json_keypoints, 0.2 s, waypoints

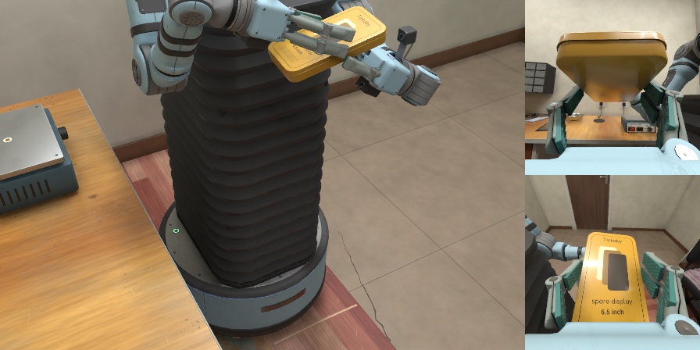R 381 -20 258, 14 92 -36, 99 -12 8, 92. L 381 -6 224, -4 -85 52, -100 8 5, 91. Camera 1048 -496 635, -68 36 -64, 47 88 0
{"right": {"points": [363.6, -130.7, 301.4, 324.9, -13.4, 253.5, 436.1, -26.9, 262.3]}, "left": {"points": [386.0, 96.7, 162.2, 325.9, -1.7, 227.1, 436.6, -10.1, 221.5]}}

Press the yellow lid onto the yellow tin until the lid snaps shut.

{"right": {"points": [365.1, -128.8, 299.8, 335.2, -12.3, 253.5, 428.7, -23.7, 260.4]}, "left": {"points": [384.9, 96.6, 161.9, 334.4, -3.2, 225.4, 426.9, -9.4, 221.5]}}
